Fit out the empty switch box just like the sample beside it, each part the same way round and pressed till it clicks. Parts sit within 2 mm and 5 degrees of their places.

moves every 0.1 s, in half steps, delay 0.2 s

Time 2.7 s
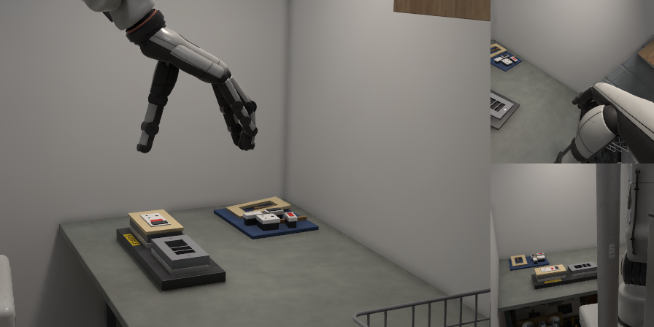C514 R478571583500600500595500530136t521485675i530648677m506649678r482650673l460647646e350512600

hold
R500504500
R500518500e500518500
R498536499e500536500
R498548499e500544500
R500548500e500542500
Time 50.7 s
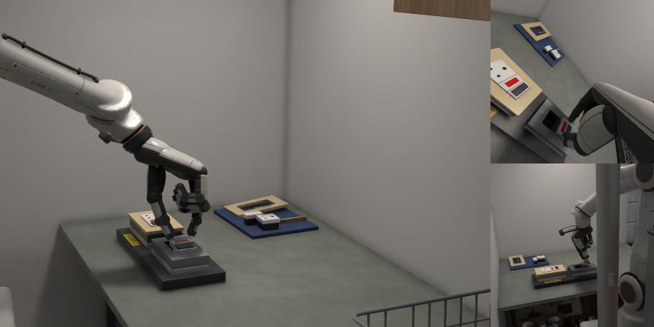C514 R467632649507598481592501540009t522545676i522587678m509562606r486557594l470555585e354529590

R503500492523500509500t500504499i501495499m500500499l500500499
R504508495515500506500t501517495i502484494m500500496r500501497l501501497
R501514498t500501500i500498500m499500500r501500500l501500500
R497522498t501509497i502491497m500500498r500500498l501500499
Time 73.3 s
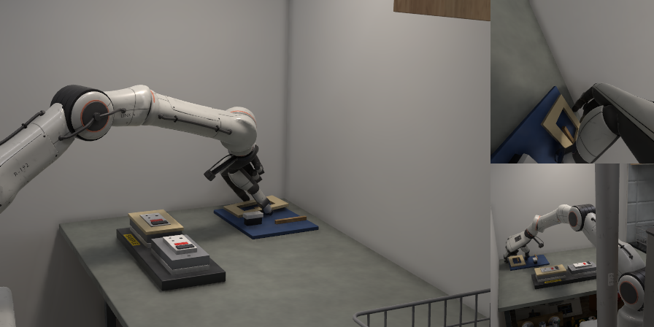C514 R507649756548584526454499589065t521507677i521625678m509562606r486557594l469555585e420571645

hold
Rt500503500i500499500
Rt500506500i500496500
hold
Rt500505500i500496500
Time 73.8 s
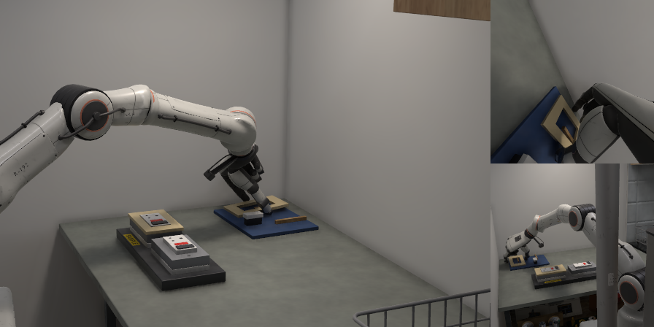C514 R507648756548584526454499589064t521508677i521625678m509562606r486557594l469555585e419570645

Rt500504500i500496500
Rt500504500i500496500
Rt500504500i500496500
Rt500504500r500500499
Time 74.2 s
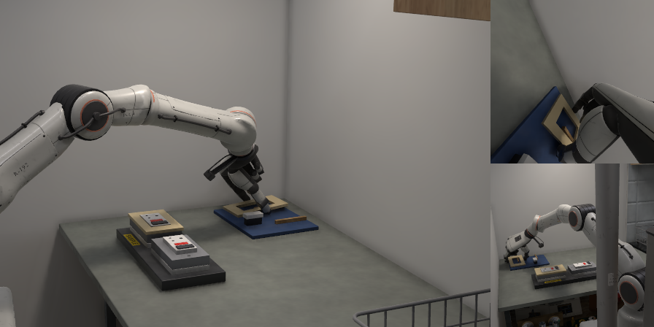C514 R507649756548584526454499589055t521514677i521620678m509562606r486557594l469555585e419570645

Rt500514499i501487499m500500496r500500496l501501497
Rt501523498i502477498m500499495l501501496
Rt501525497i502475497r500500496
Rt502527497i502473497m500500495r500500496l501501496
Rm500500495r500500496
Rr500501496l501501497
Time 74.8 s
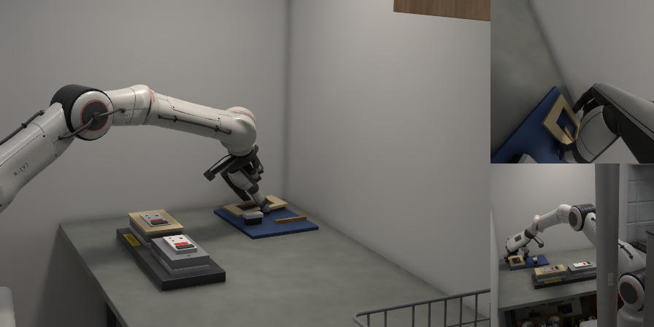C514 R507649756548584526454499589052t521517677i521618678m509561601r486557590l470556581e419570645

Rm501500496r500501496l500501497
R498494499m501500496r500501496l500501497
R500482497
R498466496m500501496r499501496l500501497
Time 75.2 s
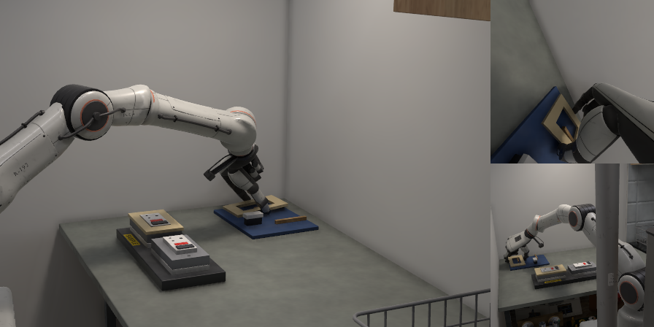C514 R507648756548584526454499589052t521516677i521617678m509561595r486558585l470558576e419570645

R498440496500502500500
R496420492500504500500
R489414477500510500500m500502498r500502498l500501499
R483426463499516502500
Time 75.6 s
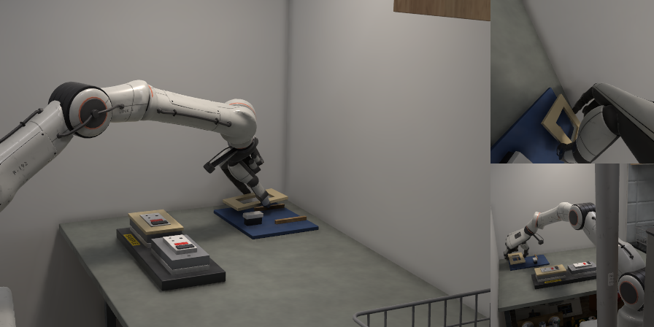C514 R507639756548584525455499589052t521516677i521617678m509562590r486559581l469559573e418567643

R476450448499524502500
R471476434499532502500
R467492423499536502500
R465496422499536502500
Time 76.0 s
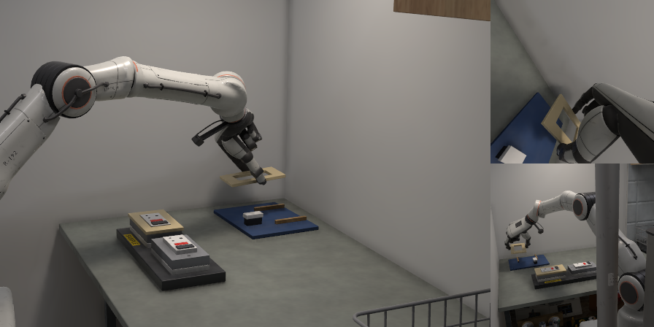C514 R503627747550584518468499595053t521516677i521617678m509564589r486561579l469560572e407552635

R467498421498536503500
R467498421498536503500
R467498423497536500500
R469498427497536500500
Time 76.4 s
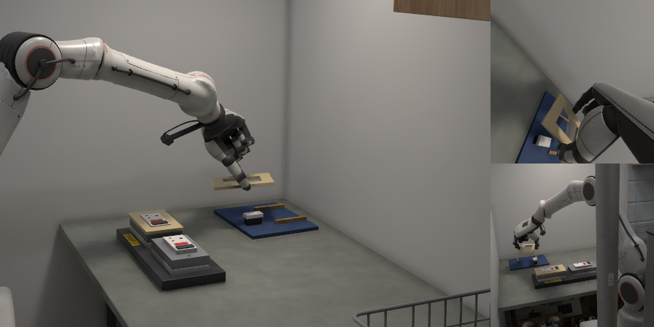C514 R496626729552585504495498600053t521516677i521617678m509564589r486561579l469560572e395540625

R471498431498534503500
R474498431498532503500
R475496432497532500500
R474496434497532500500
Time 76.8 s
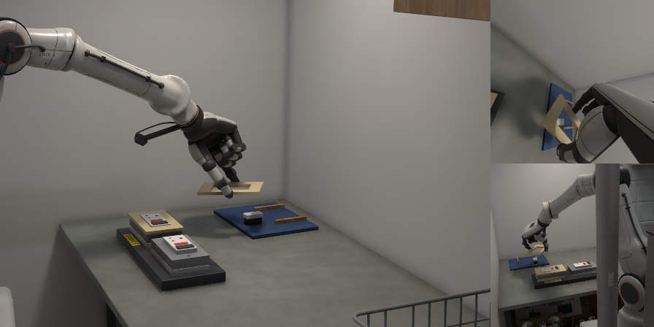C514 R490626713550586491520498598053t521516677i521617678m509564589r486561579l469560572e384534616

R474498431499532502500
R473498425499536502500
R471496421497538500500
R471496419497538500500
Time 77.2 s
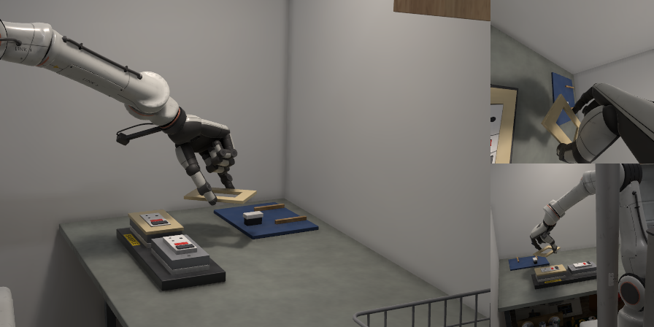C514 R484626698545587481543498590053t521516677i521617678m509564589r486561579l469560572e376531609

R471498421499538502500
R471498419499538502500
R471498419499538502500
R472498420499538502500
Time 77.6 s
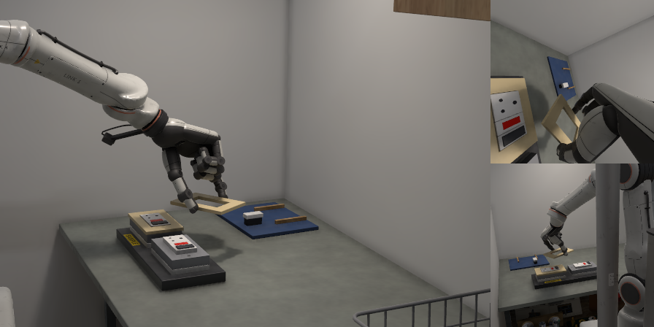C514 R478626683538588471563498577053t521516677i521617678m509564589r486561579l469560572e370529603

R472498420499538502500
R473502423499536502500
R475508429499532502500
R482524447496526502500
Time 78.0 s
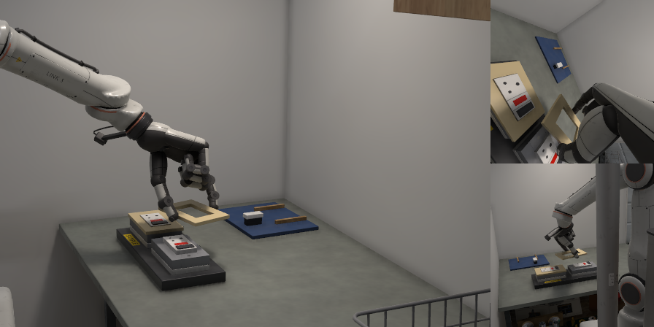C514 R470626663527589462584498554053t521516677i521617678m509564589r486561579l469560572e361529594

R487534463496518502500
R494532481497510500500
R499520492t501527496i503474497
R500512497
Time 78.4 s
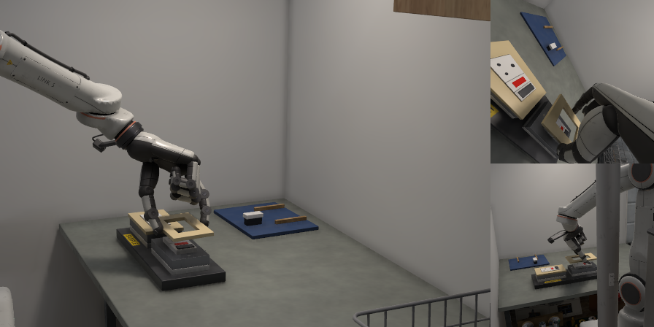C514 R466631653520589459591499541053t521516677i521617678m509564589r486561579l469560572e360529593

hold
hold
hold
hold
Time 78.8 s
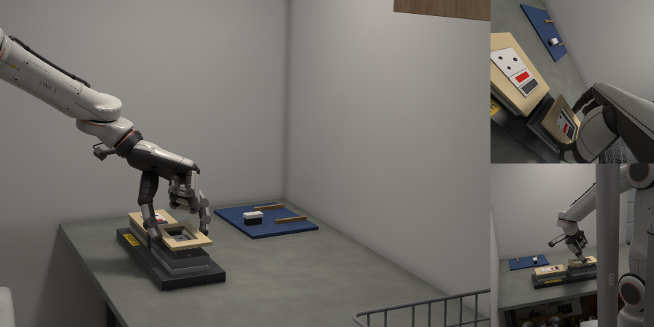C514 R466634652519588458592499539053t521517676i522618678m509564589r486561579l469560572e362529595

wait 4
R500500497
hold
R500500500
R500500500
hold
hold
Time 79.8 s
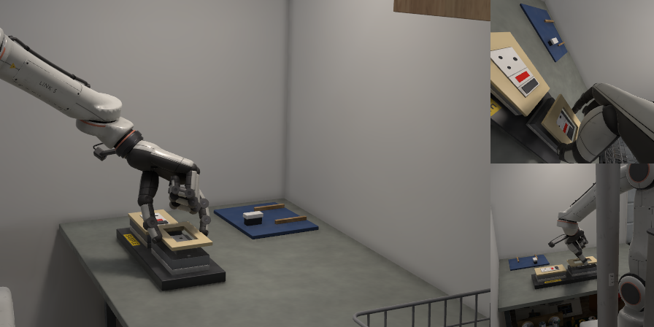C514 R466634652519588458592499539053t521517676i522618678m509564589r486561579l469560572e362529595

R498500499
R496504499500502503500
R496508499
R498508499
R500510497
